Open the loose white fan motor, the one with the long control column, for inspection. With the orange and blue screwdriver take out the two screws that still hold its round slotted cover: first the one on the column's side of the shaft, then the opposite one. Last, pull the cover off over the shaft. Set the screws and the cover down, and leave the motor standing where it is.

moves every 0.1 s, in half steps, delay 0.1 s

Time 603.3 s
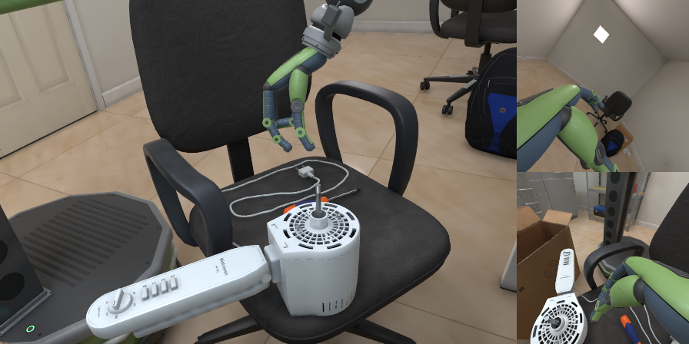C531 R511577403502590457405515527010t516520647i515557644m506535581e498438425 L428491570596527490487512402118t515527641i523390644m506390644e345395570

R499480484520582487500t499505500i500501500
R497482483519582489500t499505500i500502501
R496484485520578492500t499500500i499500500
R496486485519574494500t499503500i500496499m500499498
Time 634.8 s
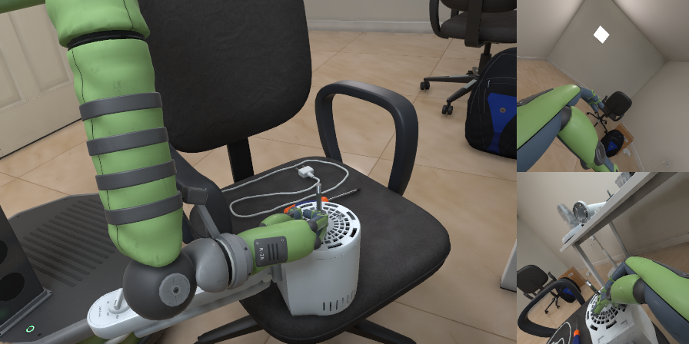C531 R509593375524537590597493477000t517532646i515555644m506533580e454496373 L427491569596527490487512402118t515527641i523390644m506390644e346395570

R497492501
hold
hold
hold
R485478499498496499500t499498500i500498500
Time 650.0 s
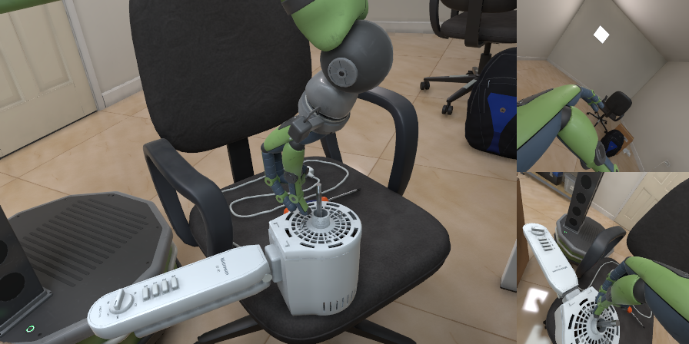C531 R509591378509600498427508568000t515531646i520552644m502534581e477455382 L428491570596527490487512402118t515527641i523390644m506390644e346395570

hold
hold
R497504501504500506500m499500500
R497508501506500510500
R497516501506500510500i501501500
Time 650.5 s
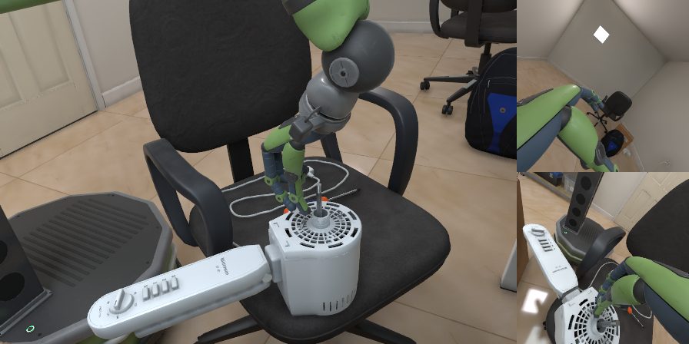C531 R509591378507600499427506568000t515531646i520552644m501534582e477455383 L427491570596527490487512402118t515527641i523390644m506390644e346395570

R497518501
R497520501
R498518499
R498516499
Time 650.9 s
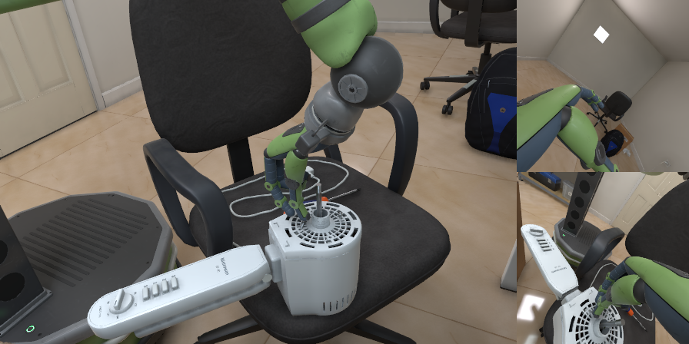C531 R509594378504600502426502568000t515531646i521552644m501534582e478461383 L428491570596527490487512402118t515527641i523390644m506390644e346395570

R498510499
hold
R497502501
hold
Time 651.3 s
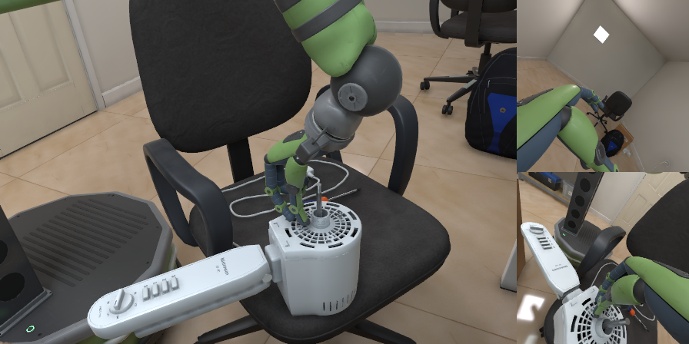C531 R509596378504600502426502568000t515531646i521552644m501534582e478463384 L428491570596527490487512402118t515527641i523390644m506390644e346395570

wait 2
R498500499
R500502500
hold
R500502500
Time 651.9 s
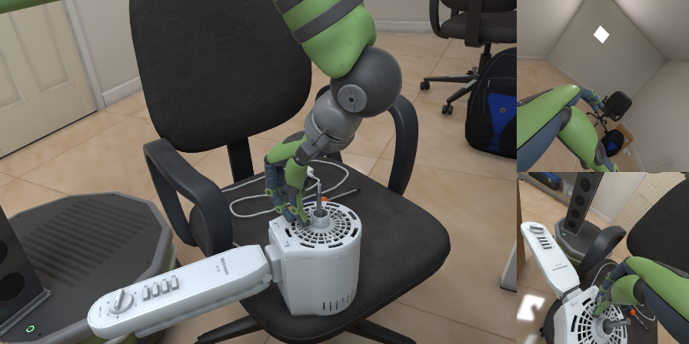C531 R509596378504600502426502568000t515531646i521552644m501534582e478464384 L428491570596527490487512402118t515527641i523390644m506390644e346395570

hold
hold
R498498499
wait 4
R497500501
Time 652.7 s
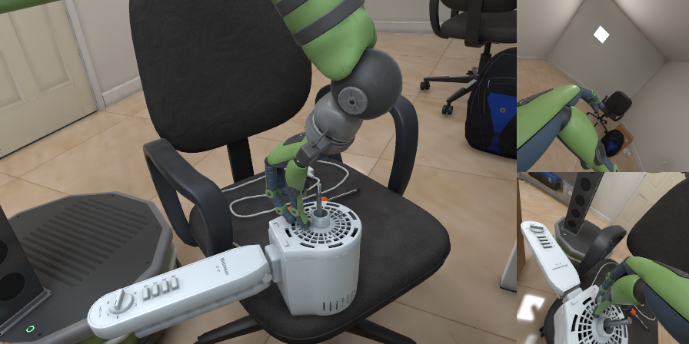C531 R509597378504600502426502568000t515531646i521552644m501534582e478464384 L428491570596527490487512402118t515527641i523390644m506390644e346395570

hold
hold
R498498499
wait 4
R496498500
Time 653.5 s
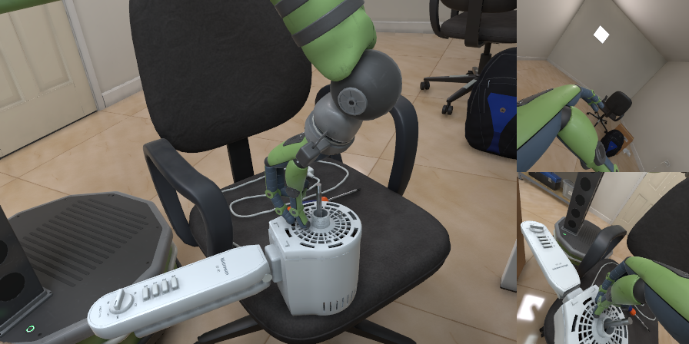C531 R509597378504600502426502568000t515531646i521552644m501534582e478464384 L428491570596527490487512402118t515527641i523390644m506390644e346395570

hold
R495498502
R495498502
R495498502
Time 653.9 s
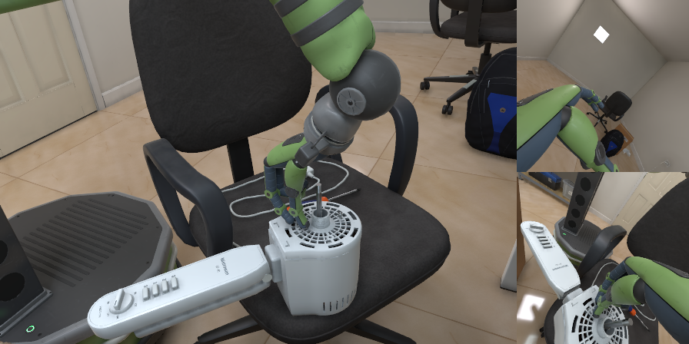C531 R509597378504600502426502568000t515531646i521552644m501534582e478464384 L428491570596527490487512402118t515527641i523390644m506390644e346395570

R495498502
hold
R496498500m499499500
hold
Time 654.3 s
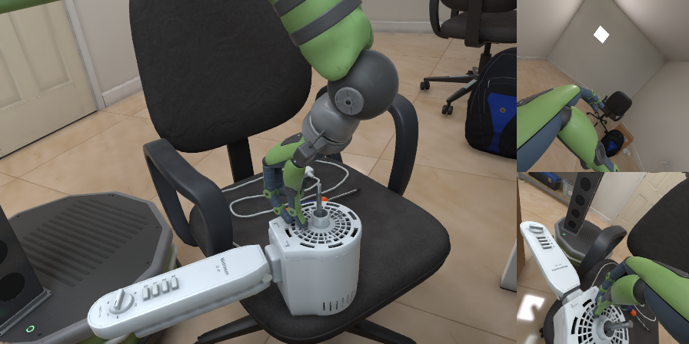C531 R508597378504600502426502568000t515531646i521552644m501534582e478464383 L428491570596527490487512402118t515527641i523390644m506390644e346395570

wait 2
R497498501t500501500
R495500502
hold
R493500501i501500500m499500500
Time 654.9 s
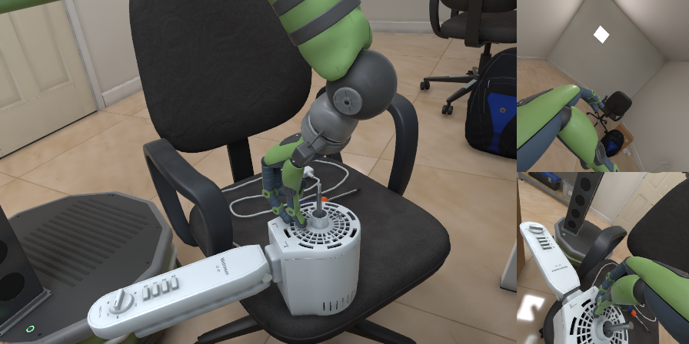C531 R508597378504600502426502568000t515531646i521552644m500533582e478464383 L428491570596527490487512402118t515527641i523390644m506390644e346395570

R495500502
R494500504
R494498504
R494498504
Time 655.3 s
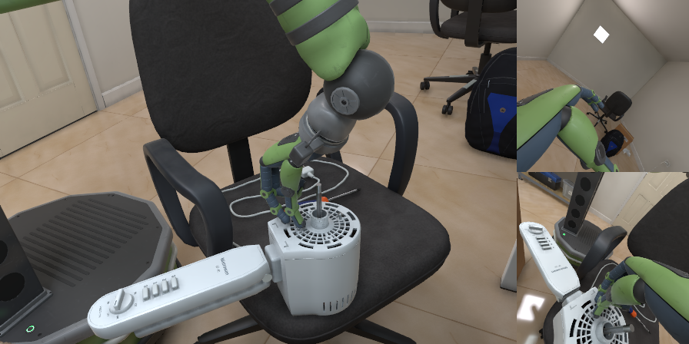C531 R507597379504600501426502568000t515530646i522552644m499533582e478463383 L428491570596527490487512402118t515527641i523390644m506390644e346395570

hold
R496500503
hold
hold
Rt500501500
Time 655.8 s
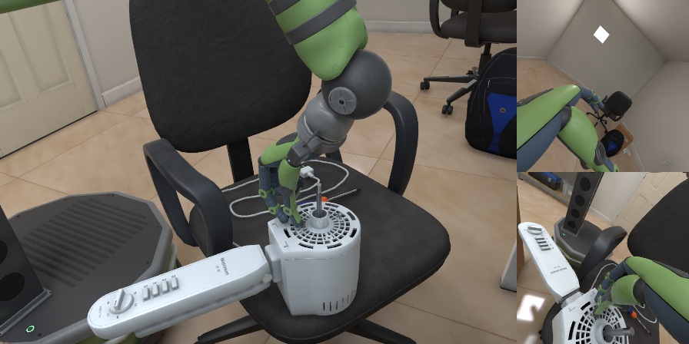C531 R506597379504600502426502568000t515531646i522552644m499533582e478463383 L428491570596527490487512402118t515527641i523390644m506390644e346395570

hold
R498494499
R497490501
R496484503
R493482505
R493480505t499500500
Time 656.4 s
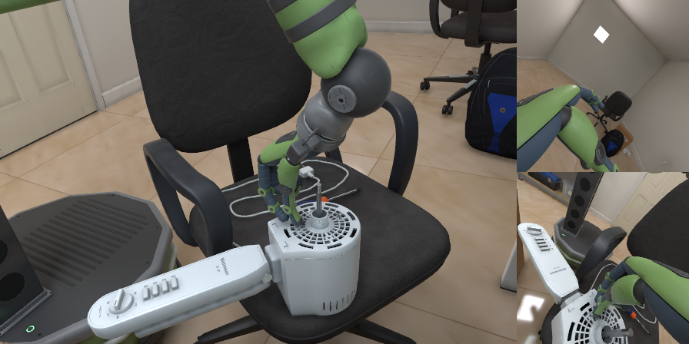C531 R506596380504600502426502568000t515531646i522552644m499533582e478462383 L428491570596527490487512402118t515527641i523390644m506390644e346395570

R493484505
R494488504
hold
hold
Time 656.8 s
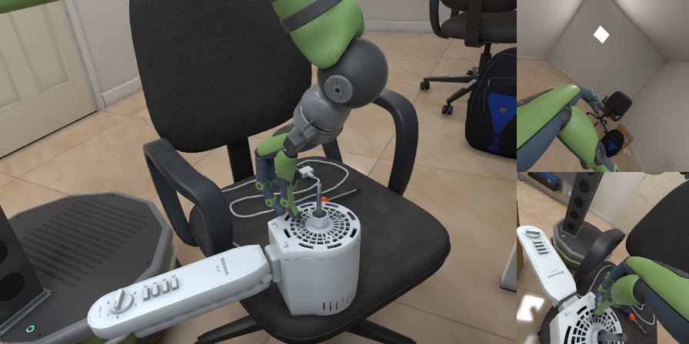C531 R505594380504600502426502568000t515531646i522552644m499533582e478459383 L428491570596527490487512402118t515527641i523390644m506390644e346395570

hold
hold
R501498498500506500500
R504496497500512500500
R504496495499520497500
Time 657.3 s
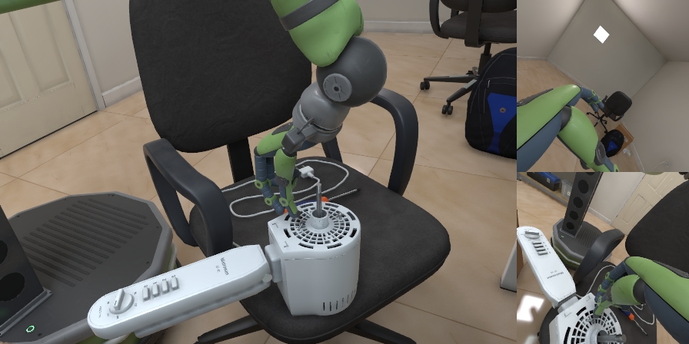C531 R505594380504600502427502568000t515531646i522552644m499533582e477458383 L428491570596527490487512402118t515527641i523390644m506390644e346395570

R505496494499524497500
R506496492499528497500
R509498491499528497500
R511500492499528497500
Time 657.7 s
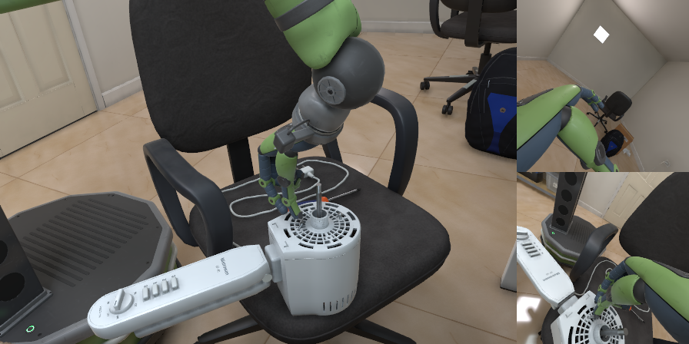C531 R507593379505600500437503578000t515531646i522552644m499533582e476458381 L428491570596527490487512402118t515527641i523390644m506390644e346395570

R512502495499526497500
R512502497501524498500
R511502496501522498500
R509500495501518498500
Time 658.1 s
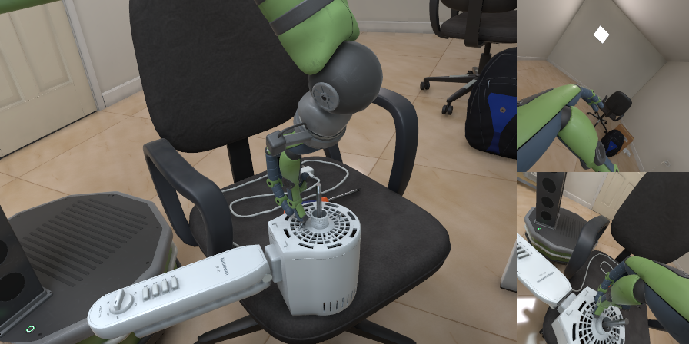C531 R509594378506600499449504586000t515531646i522552644m499533582e474459379 L428491570596527490487512402118t515527641i523390644m506390644e346395570

R506500496498514499500
hold
hold
hold
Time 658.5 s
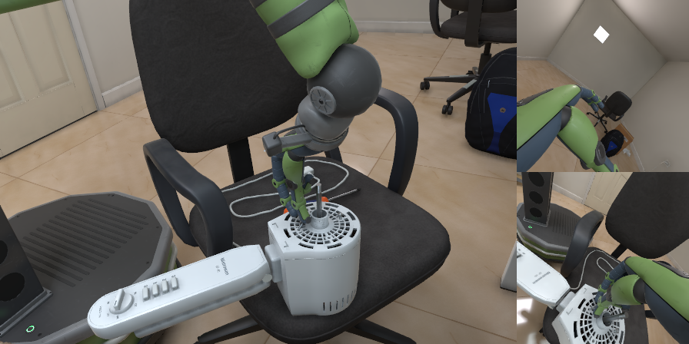C531 R510594378506600498455504589000t515531646i522552644m499533582e473459378 L428491570596527490487512402118t515527641i523390644m506390644e346395570

hold
Rt500494500i500505500
hold
hold
Rt500498500
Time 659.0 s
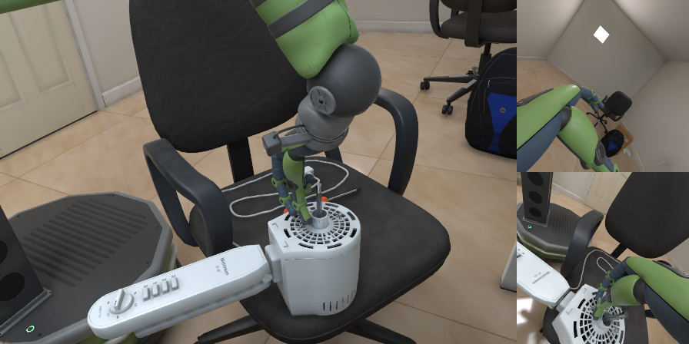C531 R510594378506600498455504589003t515527646i522557644m499533582e473459378 L428491570596527490487512402118t515527641i523390644m506390644e346395570

hold
Ri499500500
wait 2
Rt499493500i499506500
Rt500488500i501510500
Rt500483499i501515500
Rt500482499i501516500
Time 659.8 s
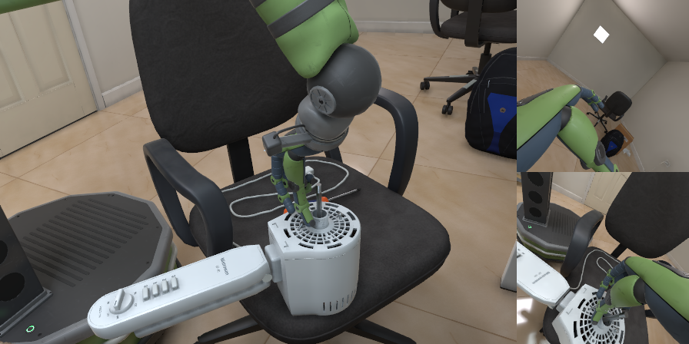C531 R510594378506600498455504589012t514521647i521563644m499533581e473459378 L428491570596527490487512402118t515527641i523390644m506390644e346395570

Rt500481498i499518500m502500500
Rt500481497i498518500m503500500
Rt501482499i497518500m503500500
Rt500484499i496517500m503500500
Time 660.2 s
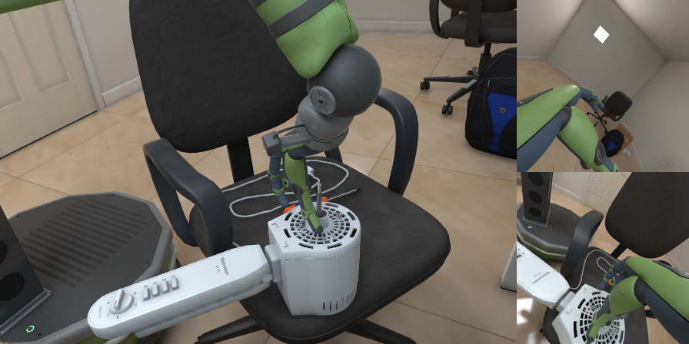C531 R510594378506600498455504589050t515495644i521588645m502533581e473459378 L428491570596527490487512402118t515527641i523390644m506390644e346395570

Rt500482497i496517499
Rt500484496i497514499m502501500
Rt500493498i498501499
Rt500516501i499490500m501500500
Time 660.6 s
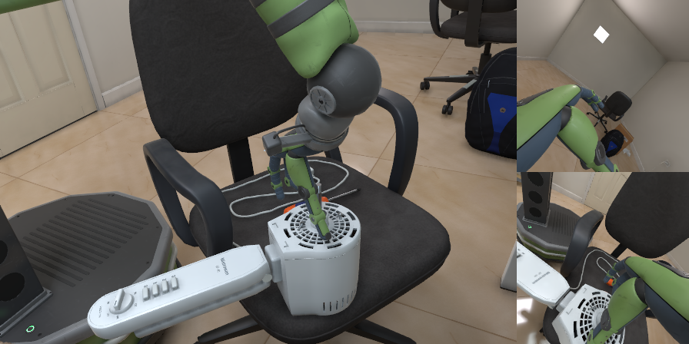C531 R510594378506600498455504589080t515475642i516608644m504533581e473459378 L428491570596527490487512402118t515527641i523390644m506390644e346395570

Rt500513501i500488500
Rt500512500i500488500m501500500
Rt500508501i500488500
Rt500508501i499488500m501500499
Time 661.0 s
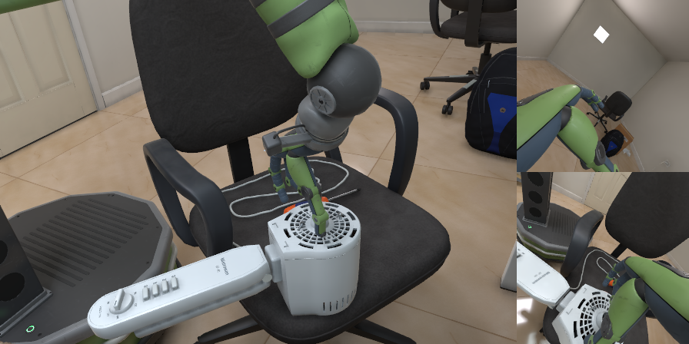C531 R510594378506600498455504589058t515490643i516593644m505533581e473459378 L428491570596527490487512402118t515527641i523390644m506390644e346395570

Ri499488500
Ri499488500
Rt500505499i500488500
Rt500507501i500488500
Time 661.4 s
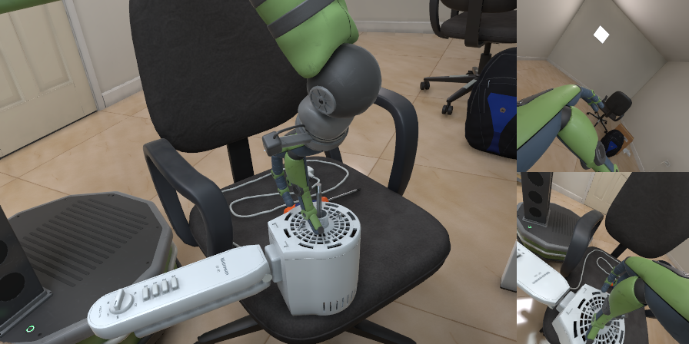C531 R510594378506600498455504589044t515496644i515577644m506533581e473459378 L428491570596527490487512402118t515527641i523390644m506390644e346395570

Rt500511502i500488500
Rt500511501i500488500
Rt500511501i500488500
Rt499511501i500487500
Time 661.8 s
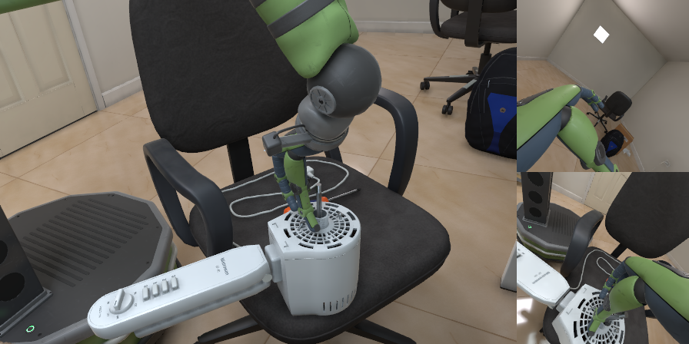C531 R510594378506600498455504589029t516505646i515564644m506534580e473459378 L428491570596527490487512402118t515527641i523390644m506390644e346395570

Rt499512501i500494500
Rt499512500i500495499
Rt499511500
Rt499511500i500498500
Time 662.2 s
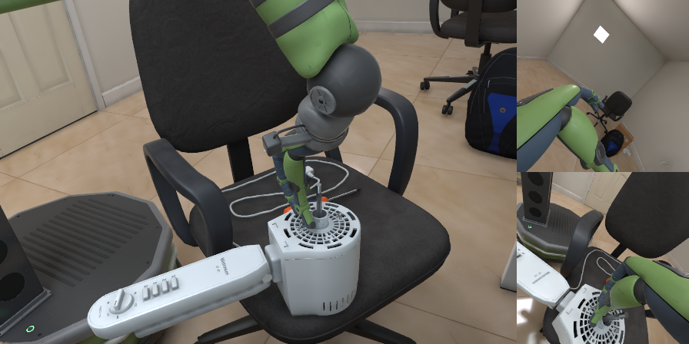C531 R510594378506600498455504589010t516518647i515553644m506535580e473459378 L428491570596527490487512402118t515527641i523390644m506390644e346395570

Rt499503500
Rt499502500i501496499m500499499
Rt499502500i500499500m500499501
Rt499504499
hold
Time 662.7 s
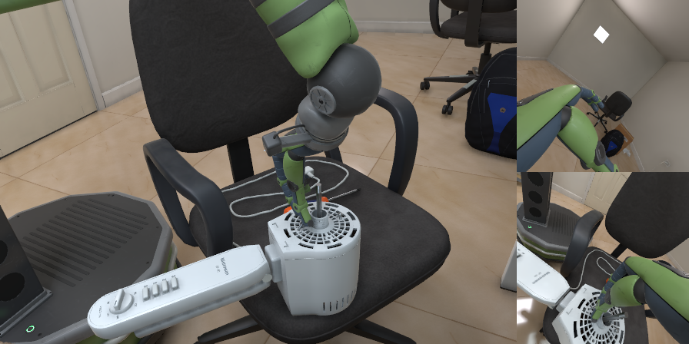C531 R510594378506600498455504589004t516524647i516551644m506534580e473459378 L428491570596527490487512402118t515527641i523390644m506390644e346395570

Rt499504499
Rt499501500m500499501
Rt499503499i500496498m500499499
Rt499503499i499500500m500499501
Ri500497499m500499500
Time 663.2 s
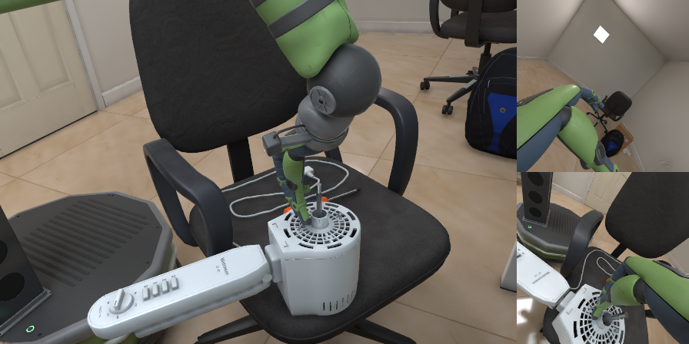C531 R510594378506600498455504589001t516527646i515551644m506534581e473459378 L428491570596527490487512402118t515527641i523390644m506390644e346395570

Ri500502501m500500502
Rm500500501
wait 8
R502502501
R504506502
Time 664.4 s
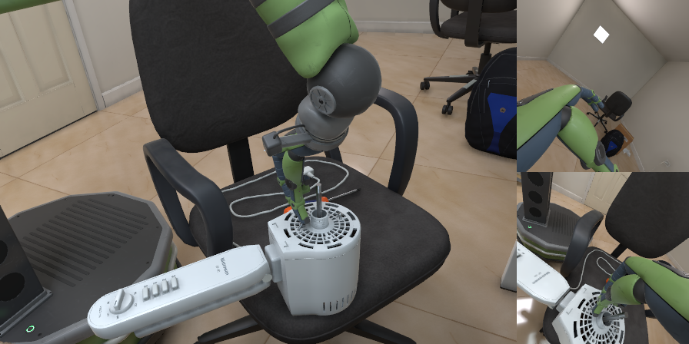C531 R510594378506600498455504589000t517532646i515551644m506534581e473459378 L428491570596527490487512402118t515527641i523390644m506390644e346395570

R504510502
R502510501
R500510500
R500508500
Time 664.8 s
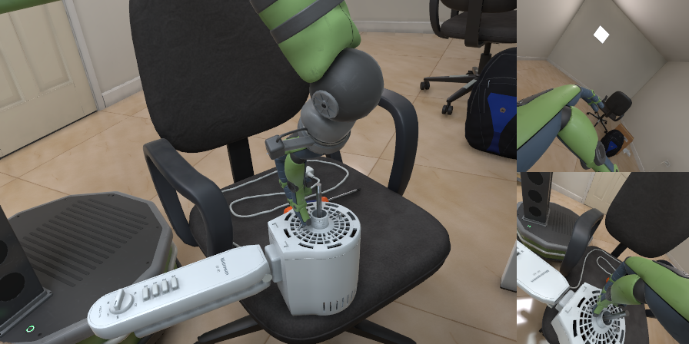C531 R511596378506600498455504589000t517532646i515551644m506534581e474461379 L428491570596527490487512402118t515527641i523390644m506390644e346395570

R500506500
hold
hold
R498500499
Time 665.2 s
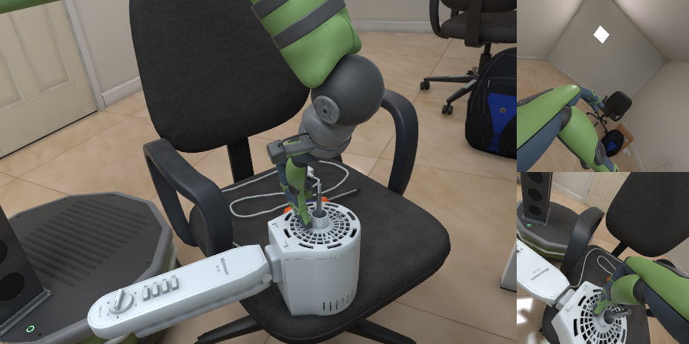C531 R511597378506600498455504589000t517532646i515551644m506534581e474463379 L428491570596527490487512402118t515527641i523390644m506390644e346395570

hold
Rt498498500
Rt497498500
hold
Rt497498500
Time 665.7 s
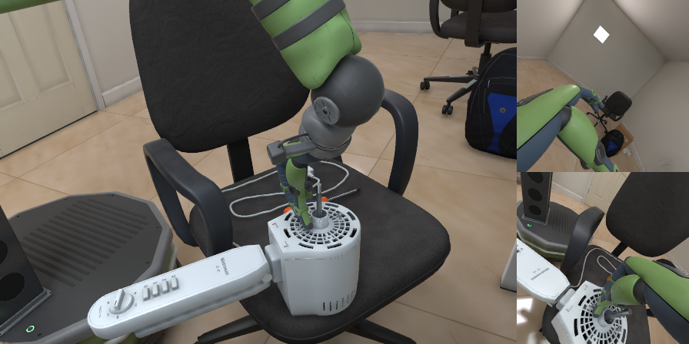C531 R511597378506600498455504589000t516531646i515551644m506534581e474463379 L428491570596527490487512402118t515527641i523390644m506390644e346395570

R497498501
R496498500t498499499
Rt498499499
Rm500500501
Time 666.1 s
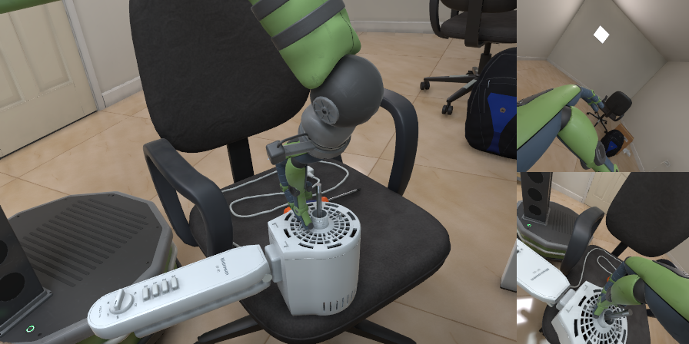C531 R511597378506600498455504589000t515531646i515551644m506534581e474463379 L428491570596527490487512402118t515527641i523390644m506390644e346395570

R496500500
hold
hold
Rt498498499
hold
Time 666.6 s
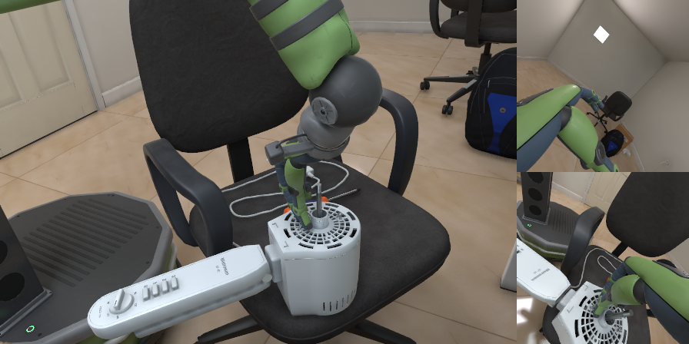C531 R511597378506600498455504589000t515531646i515551644m506534582e474463379 L428491570596527490487512402118t515527641i523390644m506390644e346395570

R498498499499500497500
R497498501497500496500
R497498501495500497500t498497499
R497498501493500496500m500500501
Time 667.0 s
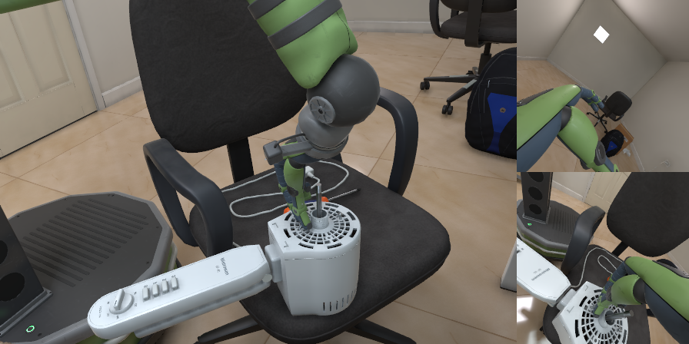C531 R510597378507600497455506589000t515531646i515552644m506534582e473462378 L428491570596527490487512402118t515527641i523390644m506390644e346395570

hold
R497498501495500497500
Rm500500502
R497500501t498496498
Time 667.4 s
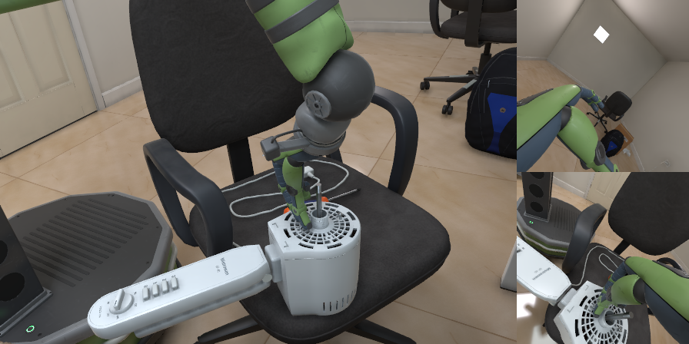C531 R510597378508599494455509589000t515531646i515552644m506534582e474460379 L428491570596527490487512402118t515527641i523390644m506390644e346395570

hold
hold
hold
hold
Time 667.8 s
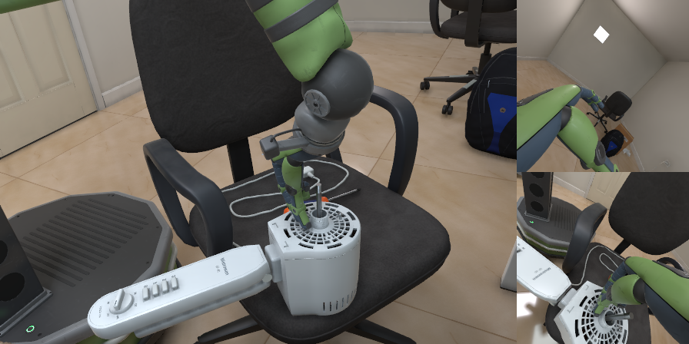C531 R510597378509599493455510589000t515533646i515552644m506535582e474460379 L428491570596527490487512402118t515527641i523390644m506390644e346395570

Rt498493499
hold
hold
R500498500t499502498i500496500m500499500
Rt500504498i500495500
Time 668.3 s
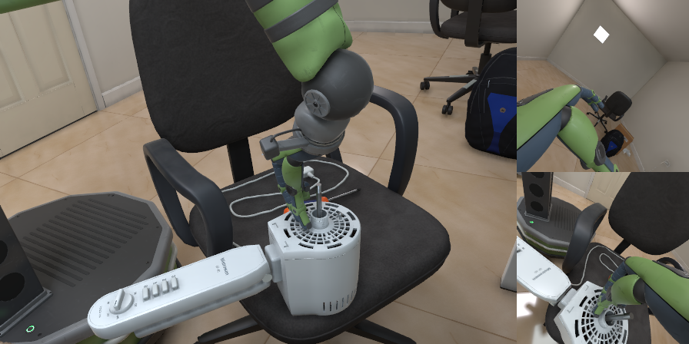C531 R510597378509599494455510589000t515532646i515551644m506534583e474460379 L428491570596527490487512402118t515527641i523390644m506390644e346395570

Rt500505499i500495500
R500498500t500500499i500498498m500499498
Rm500500497
Rt499500500m500500496
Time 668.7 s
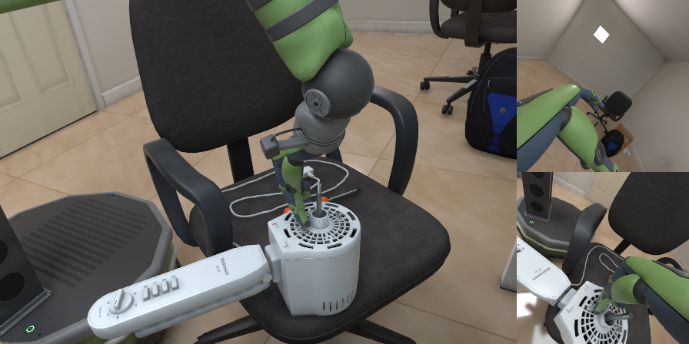C531 R510597378508599494455510589000t516536646i515549645m506534582e474460379 L427491570596527490487512402118t515527641i523390644m506390644e346395570

Rt499502499i500495499
Rt499502500m501500496
Rm501500496
hold
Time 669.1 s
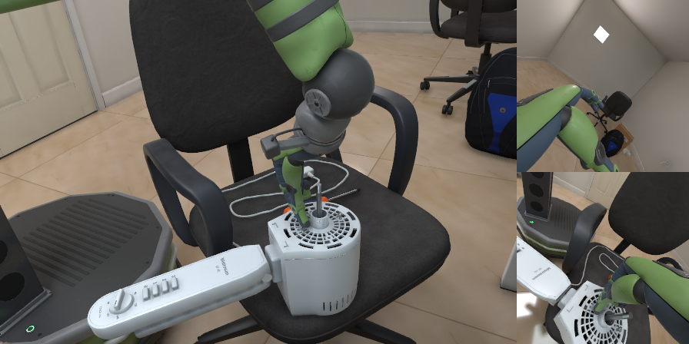C531 R511597378509599494455510589000t516536646i515549644m506535580e474460379 L428491570596527490487512402118t515527641i523390644m506390644e346395570

Rt499503500m500499496
hold
hold
R498494499t499507500i501494498m500500496
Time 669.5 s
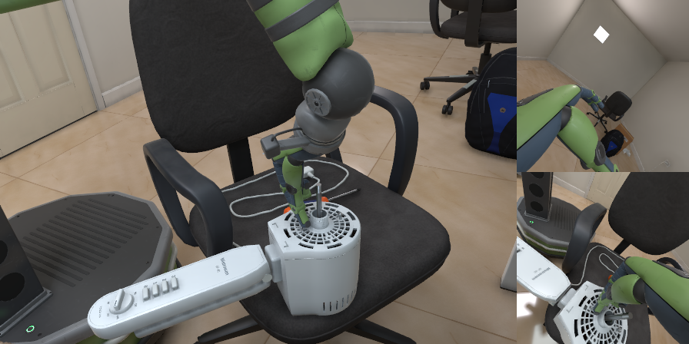C531 R511597378509599494455510589000t516535646i515548644m507534579e474460379 L428491570596527490487512402118t515527641i523390644m506390644e346395570

R498490499i501493497
R494484504t499507499m500500496
R488482510t499507499i501492497
R484482514m500500496
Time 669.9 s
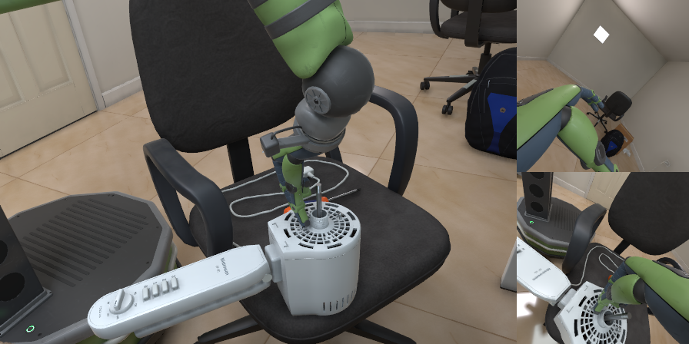C531 R510596378509599493455510589000t516536646i515548644m506534578e474458379 L428491570596527490487512402118t515527641i523390644m506390644e346395570

R481484515m500500496
R485490513t499508499
Rm500500496
hold
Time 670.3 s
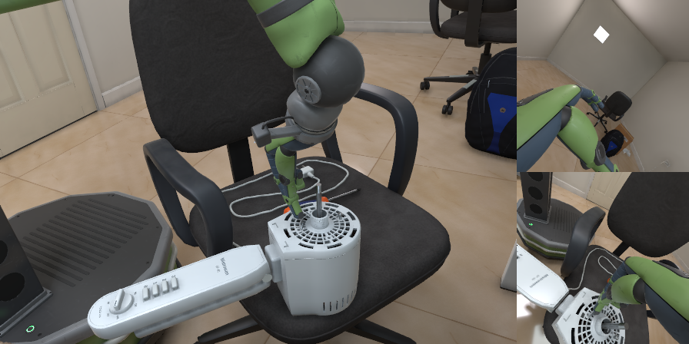C531 R508594380509599493456510589000t516536646i515547644m506534577e473455378 L428491570596527490487512402118t515527641i523390644m506390644e346395570

Rt499505500i501495498m501500496
Rt500503499i501496498m500500496
hold
R501498498
R506502496i500496498
R510504494t499502499m500500498
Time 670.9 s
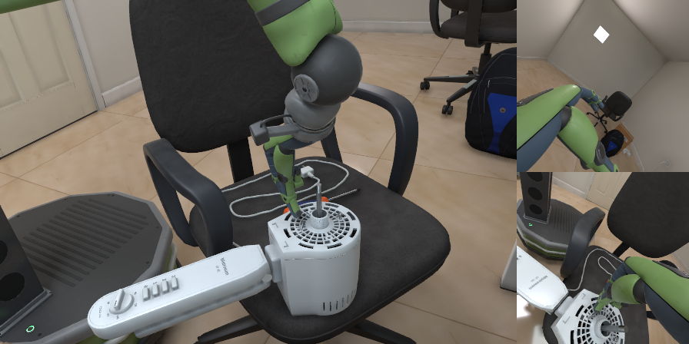C531 R508594381509599494455510589000t517537645i515549644m506534574e473454378 L428491570596527490487512402118t515527641i523390644m506390644e346395570

R511506492t499501499
R508508493
Ri501496499
R501506498
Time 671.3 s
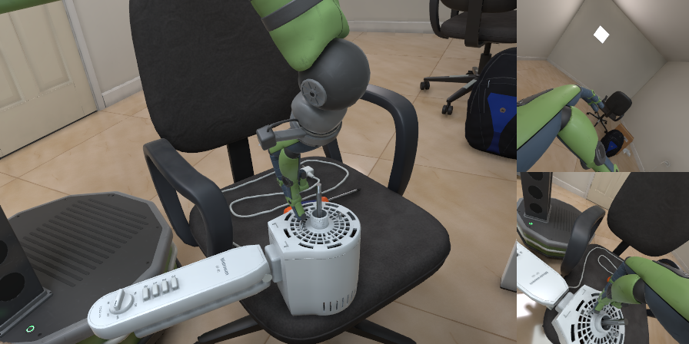C531 R510595380509599494455510589000t517538645i515549644m506534574e474456379 L428491570596527490487512402118t515527641i523390644m506390644e346395570

Rt499500499m499500499
R498502499
Ri500496498
hold
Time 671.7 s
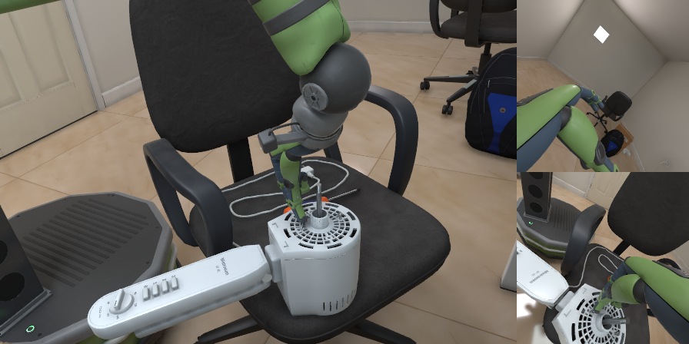C531 R510596380509599494455510589000t517538645i515549645m505534574e474458379 L428491570596527490487512402118t515527641i523390644m506390644e346395570

hold
Ri500497499
Rm499500499
Rt499499499i501497499
hold
Rm499500499
Ri501496499
hold
Rm499500499
R497500501i501496498
hold
Rt500498498
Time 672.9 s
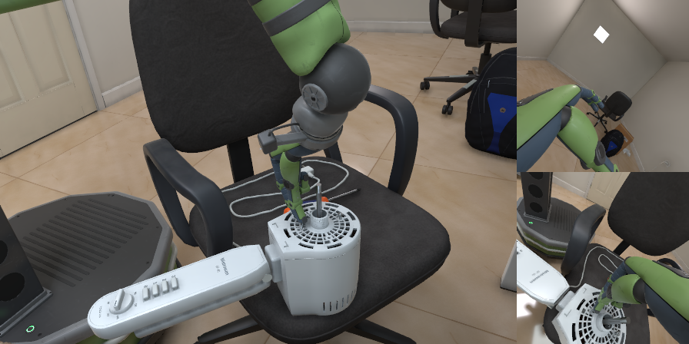C531 R510596379509599494455510589000t516538645i517549645m504535574e474458379 L428491570596527490487512402118t515527641i523390644m506390644e346395570

R500500500i500497499
hold
hold
hold
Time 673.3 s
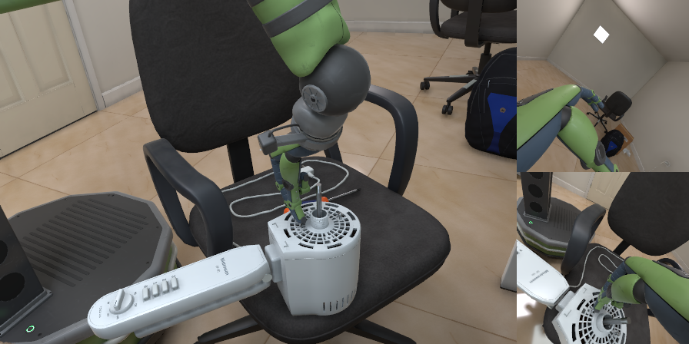C531 R510597380509599494455510589000t517539645i517551645m504535573e474458379 L428491570596527490487512402118t515527641i523390644m506390644e346395570

Rm499499500
Rt499496498
hold
Ri500497498
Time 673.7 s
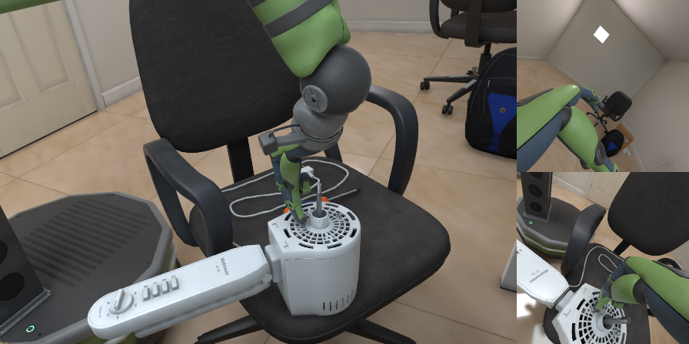C531 R510597380509599494455510589000t517539645i517551645m503534574e474458379 L428491570596527490487512402118t515527641i523390644m506390644e346395570

Rt499495498
Ri500497499
hold
Rm499500500
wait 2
R498496499t498493498i501497499m498500500
R497492501t498488499i501501500m498500502
